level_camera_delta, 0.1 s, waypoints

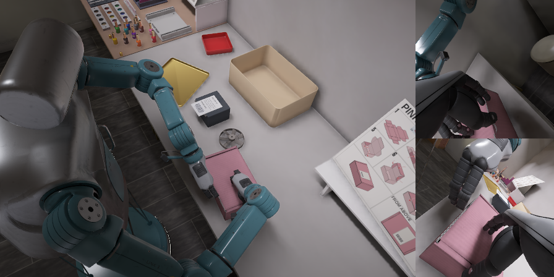R 119 947 444, 4 99 11, -33 -9 94, 87, tips 17 -7 124, 21 95 126, 4 96 125. L 11 930 449, 25 97 5, -46 7 88, 26, tips 15 -27 124, 21 -67 125, 4 -68 126. Base. Camera 1030, 1 81 58, 100 -1 0

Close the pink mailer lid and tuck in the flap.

R497508501489497497481t498507501i501497500m501500500 L488485545496480498501t501499500i500500500m500501500 B500500500
